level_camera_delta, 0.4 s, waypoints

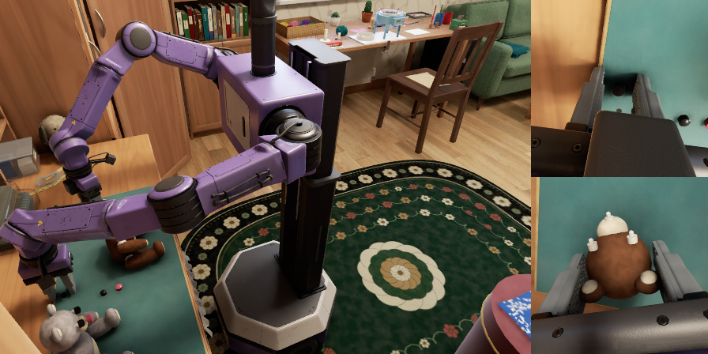R -510 703 772, 0 100 -1, 77 -1 -63, 66. L -491 734 506, 0 100 0, 92 0 39, 32. Base. Camera 757, 0 61 79, 100 0 0

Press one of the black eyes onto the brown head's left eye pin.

R518468492480444498485 L501496500500500500468 B500500500
